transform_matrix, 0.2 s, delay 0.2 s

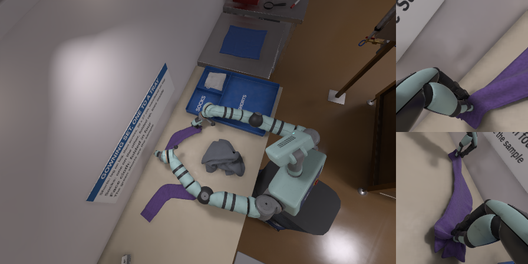R 741 53 33, 2 2 -100, 62 79 3, 0, tips 11 34 104, 18 37 104, 4 43 106. L 796 354 33, 3 1 -100, -96 -29 -3, 0, tips 13 -31 105, 18 -43 106, 3 -41 105. Base. Camera 315 394 1213, 31 -25 -92, -78 -62 -10
right matrix: -0.786 0.617 0.022 0.741 0.618 0.786 0.022 0.053 -0.004 0.031 -1.000 0.033; gripper: 0.000; thumb: 0.011 0.034 0.104; index: 0.018 0.037 0.104; middle: 0.004 0.043 0.106
left matrix: 0.292 -0.956 0.028 0.796 -0.956 -0.292 0.010 0.354 -0.002 -0.029 -1.000 0.033; gripper: 0.000; thumb: 0.013 -0.031 0.105; index: 0.018 -0.043 0.106; middle: 0.003 -0.041 0.105
base: 0.000 0.000 0.000

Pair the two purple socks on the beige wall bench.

right matrix: -0.756 0.651 0.064 0.723 0.655 0.752 0.074 0.054 0.000 0.097 -0.995 0.083; thumb: 0.019 0.075 0.076; index: 0.013 0.013 0.087; middle: 0.004 0.028 0.097
left matrix: 0.251 -0.963 0.094 0.782 -0.968 -0.250 0.023 0.353 0.002 -0.096 -0.995 0.084; thumb: 0.019 -0.075 0.076; index: 0.015 -0.014 0.088; middle: 0.005 -0.027 0.096
